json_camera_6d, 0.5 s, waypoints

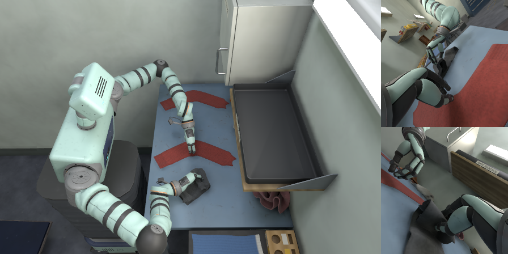R 37 233 1136, 61 22 77, 64 -71 -30, 6, tips 11 25 105, 18 42 105, 2 44 109. L -1 112 1243, 6 73 68, -28 -64 71, 9, tips 13 -29 104, 18 -50 105, 3 -50 105. Base. Camera 1072, -2 -63 -77
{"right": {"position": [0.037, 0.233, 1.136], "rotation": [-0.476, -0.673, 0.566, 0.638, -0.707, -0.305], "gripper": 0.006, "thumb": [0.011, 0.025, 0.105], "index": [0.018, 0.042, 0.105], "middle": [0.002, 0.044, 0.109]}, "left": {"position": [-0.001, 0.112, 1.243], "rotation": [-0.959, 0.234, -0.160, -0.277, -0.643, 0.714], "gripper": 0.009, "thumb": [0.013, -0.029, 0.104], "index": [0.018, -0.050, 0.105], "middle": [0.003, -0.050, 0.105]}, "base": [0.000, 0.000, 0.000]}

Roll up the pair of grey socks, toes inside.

{"right": {"position": [0.035, 0.236, 1.137], "rotation": [-0.483, -0.669, 0.565, 0.655, -0.704, -0.273], "gripper": 0.000, "thumb": [0.018, 0.065, 0.085], "index": [0.014, 0.016, 0.090], "middle": [0.005, 0.025, 0.097]}, "left": {"position": [0.000, 0.112, 1.243], "rotation": [-0.956, 0.245, -0.160, -0.284, -0.640, 0.714], "gripper": 0.009, "thumb": [0.013, -0.028, 0.104], "index": [0.018, -0.050, 0.105], "middle": [0.003, -0.050, 0.105]}, "base": [0.000, 0.000, 0.000]}
